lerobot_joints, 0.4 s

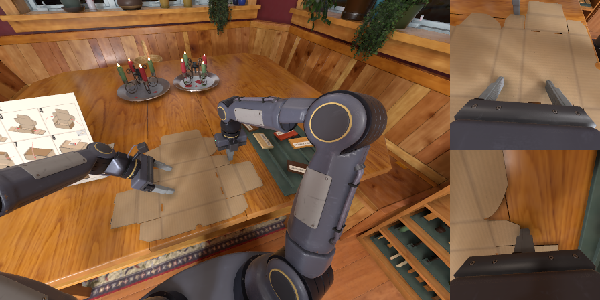R joints -13 26 -2 92 -21 67 20, 475 -177 787, 0 0 -100, 0 -100 0, 0. L joints 6 23 12 106 23 52 -99, 434 67 792, 0 -68 -73, -100 0 0, 90. Torso joints 284. Base. Head -17 46. Camera 47 -24 1299, 66 -20 -72, -29 -96 0
{"right_j1.pos": -12.9, "right_j2.pos": 26.1, "right_j3.pos": -2.0, "right_j4.pos": 92.2, "right_j5.pos": -20.7, "right_j6.pos": 67.2, "right_j7.pos": 20.0, "right_grip.pos": 0, "left_j1.pos": 5.7, "left_j2.pos": 22.8, "left_j3.pos": 12.0, "left_j4.pos": 105.6, "left_j5.pos": 23.0, "left_j6.pos": 52.2, "left_j7.pos": -99.1, "left_grip.pos": 82, "t1.pos": 283.9, "forward.pos": 0.0, "left.pos": 0.0, "turn_left.pos": 0.0, "pan.pos": -17.1, "tilt.pos": 46.1}

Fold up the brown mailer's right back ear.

{"right_j1.pos": -10.8, "right_j2.pos": 23.5, "right_j3.pos": 0.2, "right_j4.pos": 89.5, "right_j5.pos": -14.3, "right_j6.pos": 70.0, "right_j7.pos": 16.2, "right_grip.pos": 0, "left_j1.pos": 5.5, "left_j2.pos": 23.7, "left_j3.pos": 11.7, "left_j4.pos": 106.2, "left_j5.pos": 22.3, "left_j6.pos": 50.9, "left_j7.pos": -99.2, "left_grip.pos": 82, "t1.pos": 282.3, "forward.pos": 0.1, "left.pos": 0.1, "turn_left.pos": 0.0, "pan.pos": -16.9, "tilt.pos": 46.1}
